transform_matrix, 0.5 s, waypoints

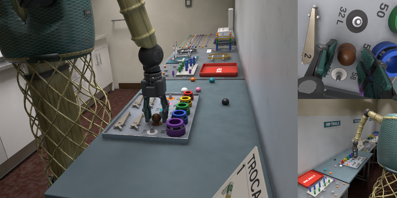R 636 -335 43, 0 0 -100, 100 7 0, 52. Base. Camera 919 -1125 431, -34 87 -35, 94 33 -9
matrix: -0.065 0.998 0.001 0.636 0.998 0.065 0.000 -0.335 0.000 0.001 -1.000 0.043; gripper: 0.052
base: 0.000 0.000 0.000

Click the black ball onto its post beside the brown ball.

matrix: -0.059 0.998 0.000 0.638 0.998 0.059 -0.002 -0.332 -0.002 0.000 -1.000 0.088; gripper: 0.051
base: 0.000 0.000 -0.001
